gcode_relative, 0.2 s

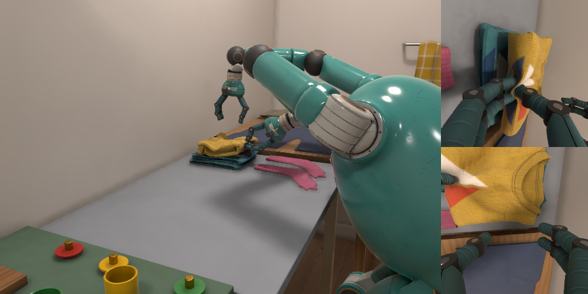R 647 -170 150, 10 1 -100, 98 18 10, 67, tips 0 -43 146, 12 42 147, -12 42 147. L 523 -104 80, 83 15 -54, 53 9 84, 0, tips 0 8 146, 12 -6 147, -12 -5 147. Base. Camera -163 1045 425, 56 -79 -26, -82 -58 -1

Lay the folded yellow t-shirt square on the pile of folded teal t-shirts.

T2 G91 G1 X-4.5 Y-1.1 Z-1.5 A0.1 B-1.3 C0.0 S0.0
